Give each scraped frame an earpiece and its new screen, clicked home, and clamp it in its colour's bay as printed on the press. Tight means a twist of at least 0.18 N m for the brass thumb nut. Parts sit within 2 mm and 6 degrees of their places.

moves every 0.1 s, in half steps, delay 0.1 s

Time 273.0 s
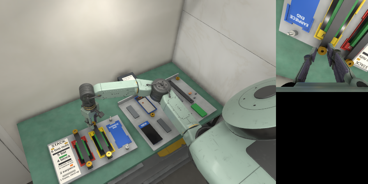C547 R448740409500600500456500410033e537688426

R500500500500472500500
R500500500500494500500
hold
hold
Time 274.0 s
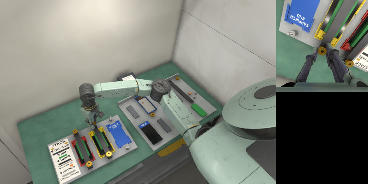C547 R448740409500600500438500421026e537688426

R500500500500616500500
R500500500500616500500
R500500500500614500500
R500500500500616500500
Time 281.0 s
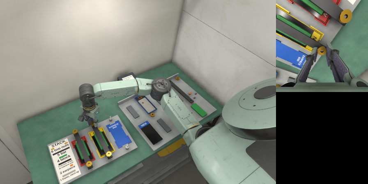C547 R448740409500600500417500556026e537685425

R500500498500606500500
R500500498500610500500
R500500498500608500500
R500500498500608500500
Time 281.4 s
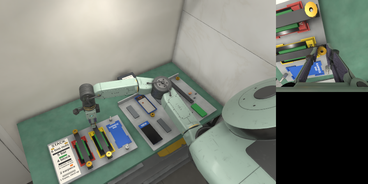C547 R448740409500600500480500598026e537682425

R500500498500606500500
R500500498500608500500
R500500498500610500500
R498500500498610500500
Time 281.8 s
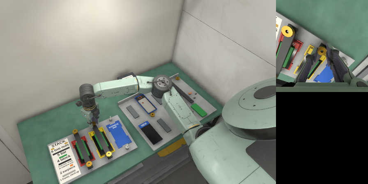C547 R448740409500600500555500584026e537679424

R498500500498608500500
R498500500500600500490
R498500500500566500490
R498500498500530500490
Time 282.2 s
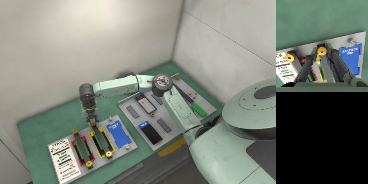C547 R448741409500600500598500522026e537676423

R500500502500530500500
R500500502500546500500
R500500502500558500500
R500500500500560500500e500498500
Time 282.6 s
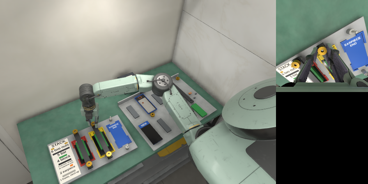C547 R448741409500600500600500495026e537675423

R500500500500560500500
R500500500500558500500
R500500498500558500500
R498500498500556500500
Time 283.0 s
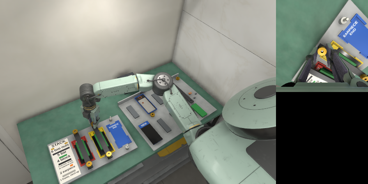C547 R448741410500600500589500454025e538674423

R498500498500536500500
hold
hold
R496500499498504500510
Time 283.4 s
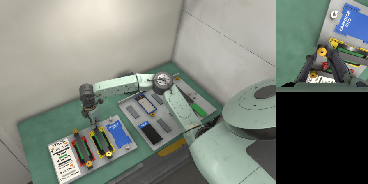C547 R448741409500600500575500434025e537672422

R496500499498504500509
R498500500500502502500
hold
hold
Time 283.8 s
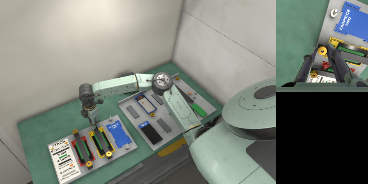C547 R448741409500600500574500433034e537672422

hold
hold
R502478500
R509458506500496500511
R534458522500482500500
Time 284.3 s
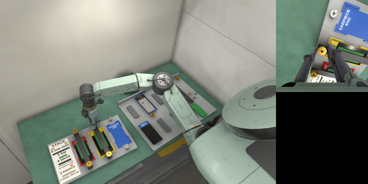C547 R448739409500600500574500433034e538672422

R565472539500468498523e563492529
R581482551500458500500e581504539
R586488554500454500522e588506536
R588492555500454500500
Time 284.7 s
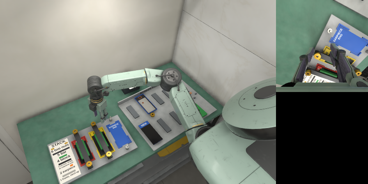C547 R459732416500600500586500449055e550669427

R590494557500454498512
R588496557498456498500
R588498555498454498509
R588500555500454500500
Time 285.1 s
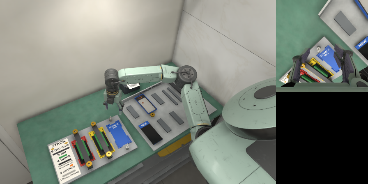C547 R478731428500600500598500480075e569670432

R588500555500454500503
R588504555500456498500
R588506555500456498500
R590508555500454498500
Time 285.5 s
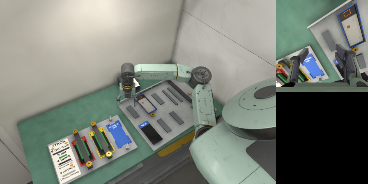C547 R497731440499600500599500513082e587673434

R586506554500454500500
R584508554500456500500e572528492
R577510548500460498500
R556518535500472498500
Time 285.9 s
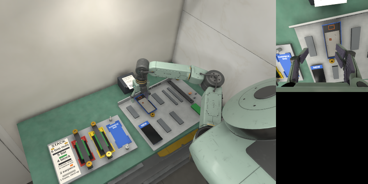C547 R515732451499600500590501544082e604677432

R531524519500484498500
R511518507
R503508503500498500500
R500500500
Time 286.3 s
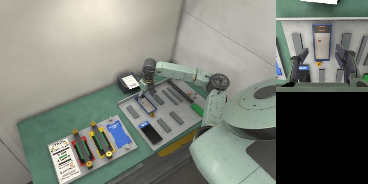C547 R523736456500600500582500557082e610681431

hold
hold
hold
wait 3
R500520500
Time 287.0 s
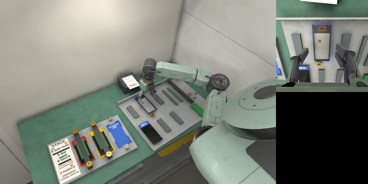C547 R523736456500600500582500557081e610681431

R498538500
R498548500
R500546500
R500536498
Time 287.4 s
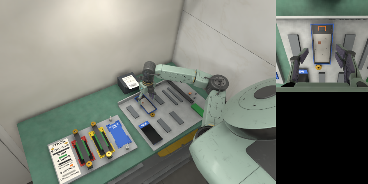C547 R523743456500600500582500557082e610684432

R500526500
R500514500
R500506500
hold
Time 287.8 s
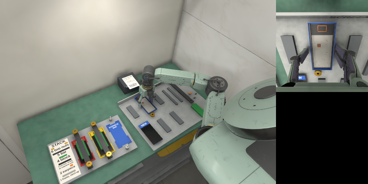C547 R523749456500600500582500557082e610687432

hold
R500500500500498500487
hold
hold
hold
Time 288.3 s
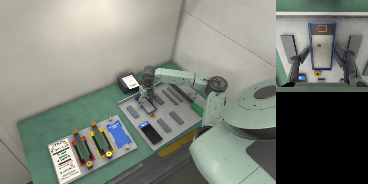C547 R523749456500600500582500558078e610687432

hold
hold
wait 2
R500476500
R498452498
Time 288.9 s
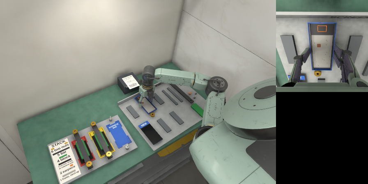C547 R523749456500600500582500558071e610687432

R491434486500502500500
R478432468
R461452446500502500500
R447474425
